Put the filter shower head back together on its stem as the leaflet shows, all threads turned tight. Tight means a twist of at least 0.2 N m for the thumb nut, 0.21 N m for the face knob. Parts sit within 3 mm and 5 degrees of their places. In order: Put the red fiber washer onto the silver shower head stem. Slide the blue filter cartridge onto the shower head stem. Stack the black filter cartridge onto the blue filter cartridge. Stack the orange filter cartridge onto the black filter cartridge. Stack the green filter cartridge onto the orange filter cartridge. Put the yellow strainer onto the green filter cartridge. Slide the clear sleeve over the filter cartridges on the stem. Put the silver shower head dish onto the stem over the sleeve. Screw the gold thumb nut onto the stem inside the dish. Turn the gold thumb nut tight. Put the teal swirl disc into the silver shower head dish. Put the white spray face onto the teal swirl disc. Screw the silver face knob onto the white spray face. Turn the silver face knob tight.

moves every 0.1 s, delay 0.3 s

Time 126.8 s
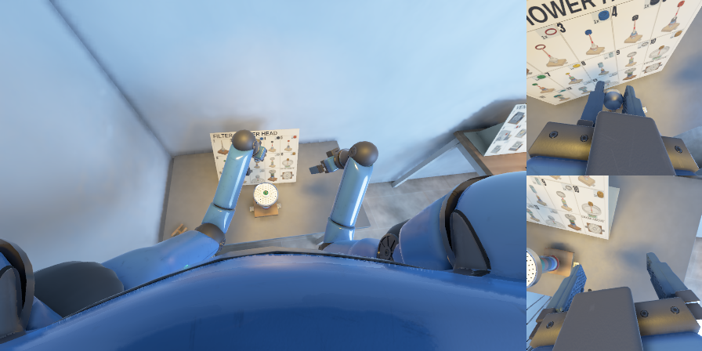C561 R560657348480590539589500545094e554648261 L494663363517591539592500460030e457641272

B485500500
B471500500
B458500500
B448500500
B443500499
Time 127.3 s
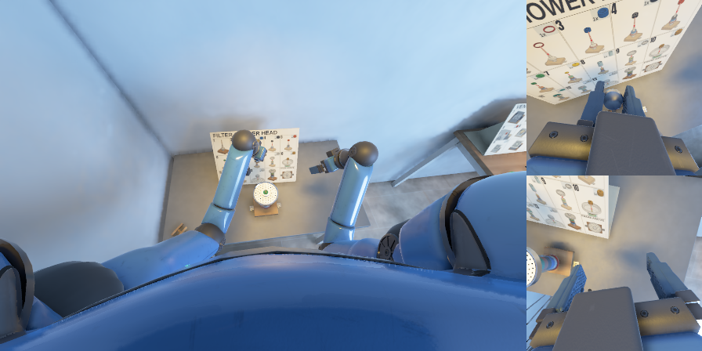C561 R560658347480590538589500545094e554648256 L494664362517591538592500460030e458641267

B443500499
B448500500
B457500500
B470500500
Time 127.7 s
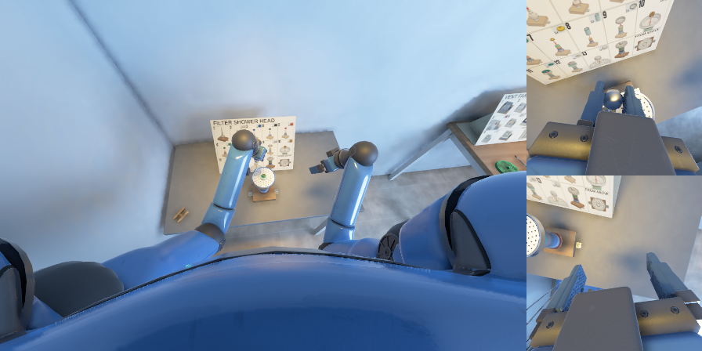C561 R560657348480590539589500545094e554648258 L494663364517591539592500460030e458641270

B485500500
hold
hold
L503507515 B499500500
